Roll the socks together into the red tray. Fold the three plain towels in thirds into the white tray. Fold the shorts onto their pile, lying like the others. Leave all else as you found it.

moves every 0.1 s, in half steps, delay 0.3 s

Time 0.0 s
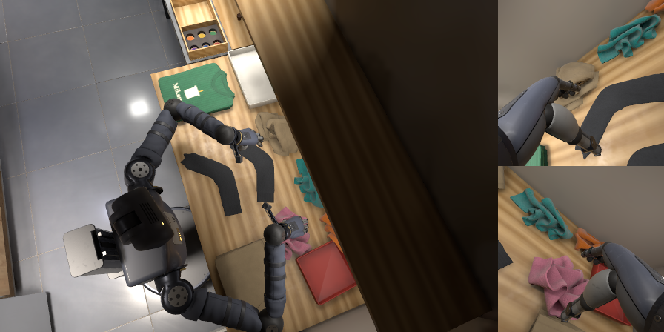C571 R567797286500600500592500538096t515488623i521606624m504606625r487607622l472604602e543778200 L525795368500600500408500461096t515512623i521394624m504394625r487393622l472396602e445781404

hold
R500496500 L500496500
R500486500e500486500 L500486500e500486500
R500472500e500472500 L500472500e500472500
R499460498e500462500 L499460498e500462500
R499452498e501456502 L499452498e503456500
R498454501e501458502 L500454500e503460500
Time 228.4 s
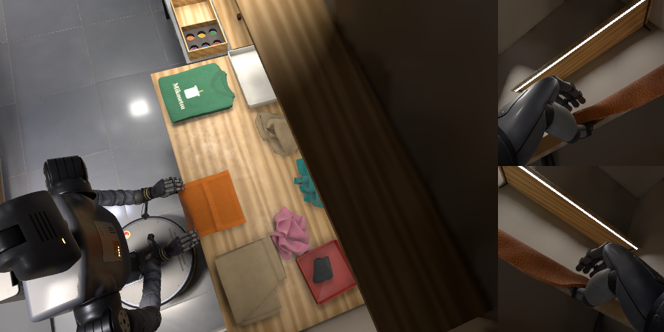C571 R467842280585526546523403512026t516530623i521569625m504574625r488571621l473573609e435799199 L448842332594526521475597494036t515477624i521427625m504426625r488428621l473426609e350793309

R497498500t501510498i500495498m500499499 L497498500t500493499i500503500m500502500r500502500l500502500
R497498500t500502500i500497499m500499500r500496500l500496500 L497498500t499508502i500499501m500502501r500499500l500499500
R497498500t500509498i500493499m500496500r500497500l500497500 L497498500t500497500i500504500m500502500r500503500l500503500e495496510
R496498498t499496501i500500501m500497501r500501500l500501500 L496498498t500505501i500501500m500503500r500501500l500501500
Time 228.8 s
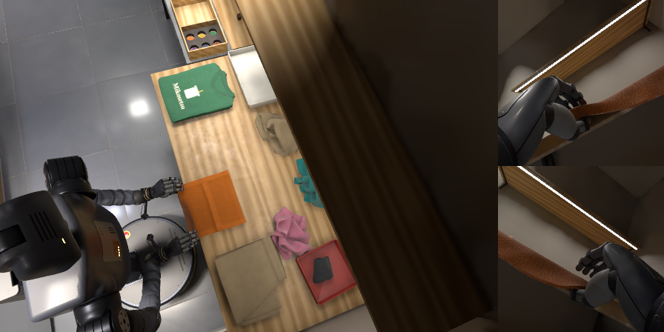C571 R466842280585526546523403512031t515525624i521570626m504572625r487570622l472572609e435799198 L447842331594526521475597495021t516467622i521433625m504430625r487432622l472430609e349792310

R496496498t499498502i500499501m500496501r501500500l500499500 L496496498t500495499i500503499r500505500l500505500
Rt500498501m499500500r500497500l500497500 Lt501487496i500507498m500504499
R499498498t501511497i500493498m500497499r500495500l500495500 L499498498t500501500i500499500m499500500
R497500500t500501500i500499500m500497500r500499500l500499500 L497498500t501490497i500506499m500504499r500502500l500502500
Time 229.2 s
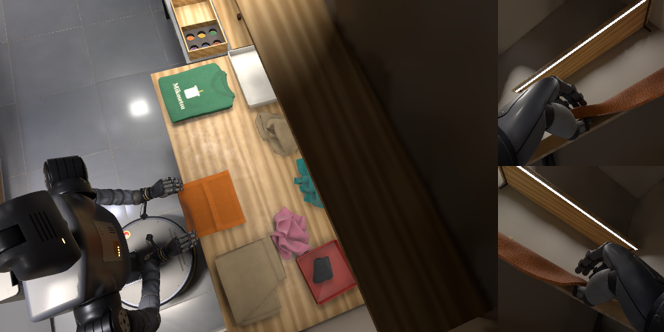C571 R466841280585526546523403512019t515532623i521564625m504569625r487566622l473568609e434799198 L446841331594526521475597495021t515469624i521434625m504431625r487434622l472432609e348792311

R496500498t500506499i500497499m500498500r500497500l500497500 L496500498t502485494i500509497m500506498r500502500l500502500
R496500498t499496502i500501501m500498501r500501500l500501500 L496500498t499505502i500500501m500502500r500499500l500499500
Rt500504499i500497499m500498499r500496500l500497500 Lt499502502i500499501m500500501r500502500l500502500e497498508
R496500498t502516494i500491497m500494498r500496500l500497500 L497500500t501487495i499509497m500504499r500503500l500503500
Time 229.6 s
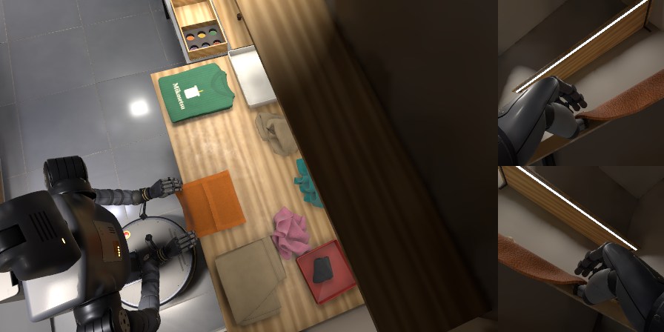C571 R465841279585526546523403512013t516535623i521561624m504566625r488563622l473564609e434799198 L446841331594526521475597495014t516464622i521437624m504434625r487437622l472436609e348792311

Rt500501500i500501500m500499500 L497500500t505467482i499519492m501510496r500504500
R496498498t501507498i500497500m500498500l500498500 L496500498t504471483i499517493m501510496r500503500l501503500
Rt502520491i499489496m500494498 L497500497r500502500
R497500497t505533482i499481492m501490496r500499500l500498500 L497500497t505473484i499518493m500506498r500502500l500502500
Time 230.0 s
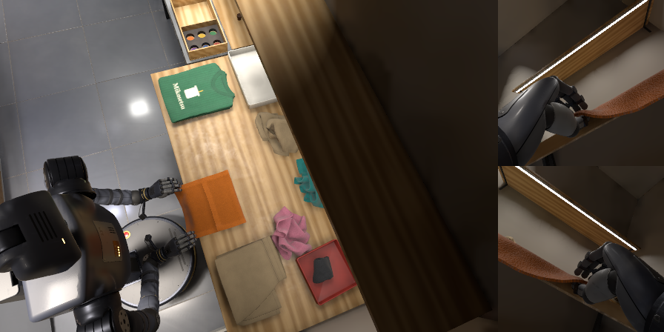C571 R464841279585526546523403512006t516539622i521558624m504562624r488560622l473562609e434799197 L445841331594526521475597495003t516458621i521442624m504438624r487440622l472438609e347791312

Ri499482492m501490496r500498500 L496500498t505472484i500519492m500507498r500502500l500502500
R496500498t504529482i499481492l500498500 L496498498i501520492m500508498r500502500l500502500
R496500498t504529482m500489496r500498500l500498500 L496500498t505471483i501521491m500508497r500502500l500502500
R496500498t504529482i498480491r500498500 L496500498t504472483m500509497r500502500l500502500
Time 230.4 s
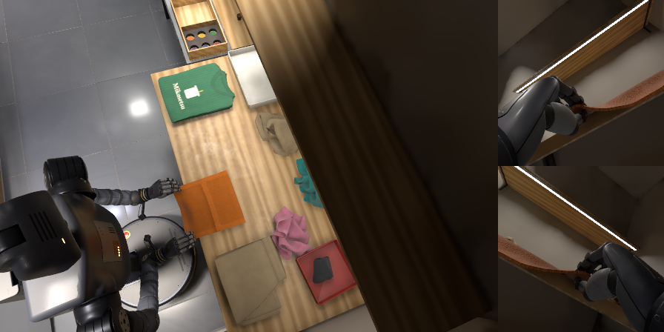C571 R464841279585526546523403512000t516544621i521558624m504560624r488558622l473560609e434799197 L444841330594526521475597495000t515455620i519442624m505443623r487443622l473441609e347791312

R497500500t504530482m500488495l500498500 L496500498r500502500l500502500
R497500500r500498500 Lt505473483i498521491m501508497
R496500498i495480491l500498500 L497500500i499522491r500501500l500501500
Lt505472483r500501500l500501500
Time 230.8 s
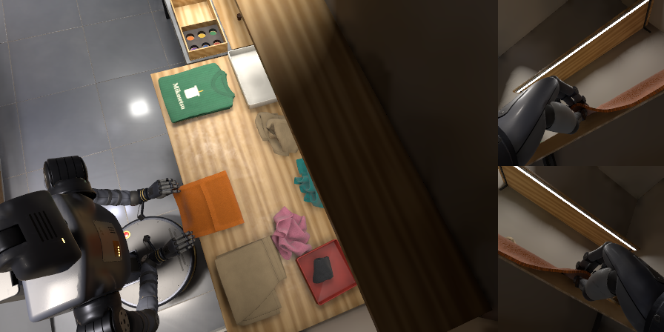C571 R463841278585526546523403512000t517546621i524557624m504559624r488556622l473558609e433799197 L444841330594526521475597495000t515452620i521443624m504445623r487445622l472443609e346791311

Rm501492497r500499500 Lm500509496r500501500l500501500
Rt502528483i492481492 Lt504471482r500501500l500501500
Rr500499500l500499500 Li495522490m501510495r500501500l500501500
Rt501529482i491481492m500494497r500499500 Lt504471482r500501500l500501500
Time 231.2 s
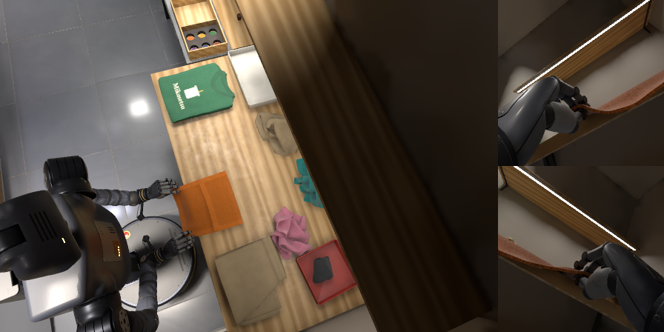C571 R462841278585526546523403512000t519548620i528556624m504554622r488554622l473556609e433799197 L443841330594526521475597495000t517452620i525444625m504445624r487447622l472445609e346791311

R503492500498500504500t501530481m500493497r500498500l500498500 L500494500498500504500r500501500
R503484500495500510500i493478490 L503484500498500510500t506471482i498523489l500501500
R504474502492500515500t504528482i499476489 L506472500496500517500
R507466502489500521500 L507466502496500522500
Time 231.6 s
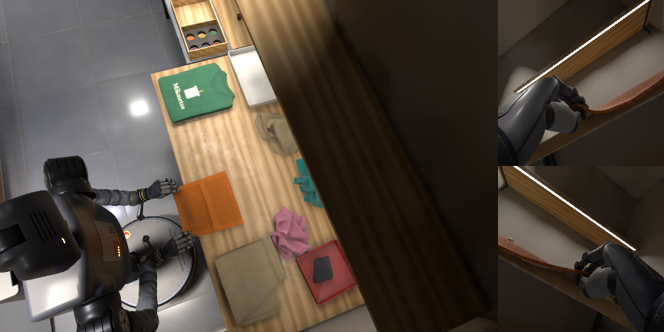C571 R462841278585526546523403512000t517549620i522557625m504553622r488552622l473554609e433799197 L443841330594526521474597494000t515452620i521443625m504445624r487448622l472446609e346791311

R510460502487500525500t503529482 L510460502494500527500
R511458504487500527500 L513458502494500529500
R515460505487498527500 L514458504495500531500
R519460507485498526500 L518460505494502532500
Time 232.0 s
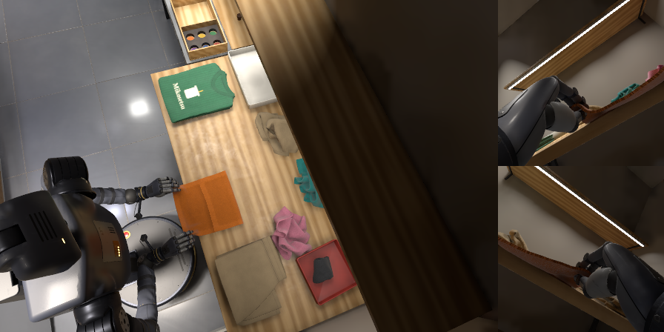C571 R463836278582538544533407518000t518549620i523558626m504553623r488551622l473553609e435797189 L444836330591537520464593492000t515451621i522443625m504445624r487449622l472447609e338786311

R522460507485500526500 L522462507492502531500
R524462509487500527500 L525464507494502529500
R528466510487498527500 L526466509495500531500
R530468511484498527500 L529468509495500531500
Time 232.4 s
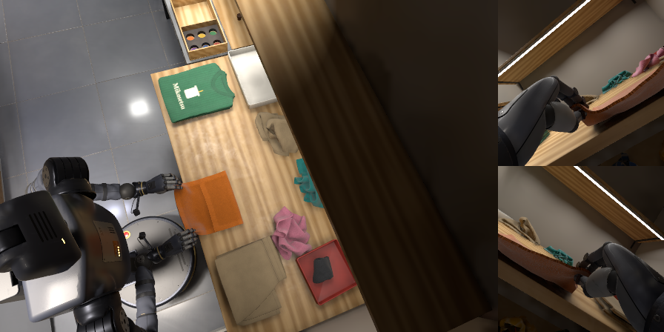C571 R467827280570560538553420529000t518550621i523558626m504553623r488551622l473553609e437794179 L447827331578560517441580487000t515451621i522443625m504445624r487449622l472447609e329779310

R532472509484498527500e522498504 L532472509494502532500
R532474512487498527500e529500512 L533476511494502532500
R535478512487500527500e530500519 L535478512495502531500
R535480512485500529500 L535480512495500531500
